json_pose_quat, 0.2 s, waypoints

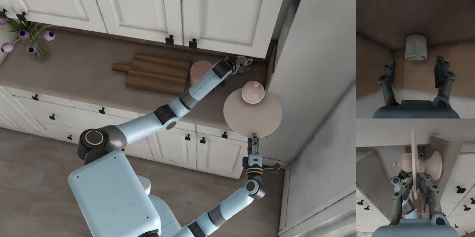R 643 -7 985, 59 81 0, 0 0 -100, 11. L 817 342 982, 69 31 -65, -40 92 1, 90. Camera 128 -356 2261, 20 41 -89, 85 -52 -5
{"right": {"position": [0.643, -0.007, 0.985], "rotation": [0.671, -0.673, 0.220, -0.219], "gripper": 0.011}, "left": {"position": [0.817, 0.342, 0.982], "rotation": [0.408, -0.184, 0.890, 0.090], "gripper": 0.090}}

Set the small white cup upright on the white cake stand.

{"right": {"position": [0.644, -0.008, 0.985], "rotation": [0.670, -0.676, 0.214, -0.218], "gripper": 0.000}, "left": {"position": [0.831, 0.345, 0.962]}}
